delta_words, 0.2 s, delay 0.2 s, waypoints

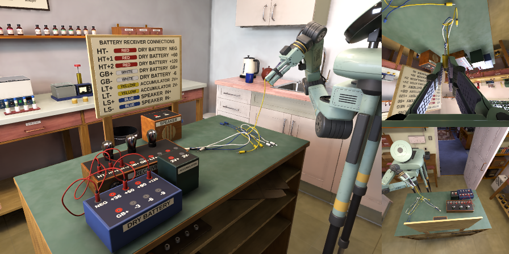R 333 169 1053, -67 74 -9, 14 0 -99, 10. Base. Camera 482, 0 35 94, 100 -1 0

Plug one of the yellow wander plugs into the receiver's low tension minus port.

R right 14 down 63 near 10 tipaway 1 cw 9 tipright 18 close 10 B500500500
